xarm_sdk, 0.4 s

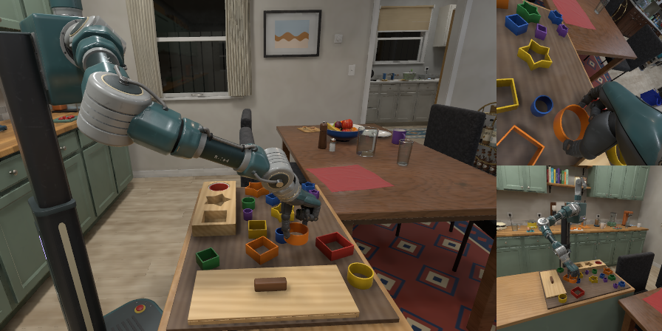R 329 -591 86, 0 -1 -100, 100 -1 0, 39, tips 15 10 124, 15 83 125, 6 44 66, -9 40 59, -21 41 54. Base. Camera -205 -971 492, 65 68 -34, 72 -70 -2
arm.set_servo_cartesian([328.5, -590.8, 86.3, 179.8, 0.4, 89.2])
arm.set_gripper_position(343)
arm.move_thumb(15.2, 9.7, 124.4)
arm.move_index(15.3, 82.9, 125.5)
arm.move_middle(6.1, 44.1, 66.1)
arm.move_ring(-9.5, 40.3, 58.9)
arm.move_little(-20.8, 40.5, 53.6)
base.move(0.0, 0.0, 0.0)

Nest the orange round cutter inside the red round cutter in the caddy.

arm.set_servo_cartesian([341.4, -509.6, 100.0, 179.8, 0.4, 89.2])
arm.set_gripper_position(211)
arm.move_thumb(15.8, 21.1, 123.6)
arm.move_index(16.1, 72.0, 124.6)
arm.move_middle(6.1, 45.1, 62.4)
arm.move_ring(-9.5, 41.1, 57.1)
arm.move_little(-21.1, 41.5, 51.5)
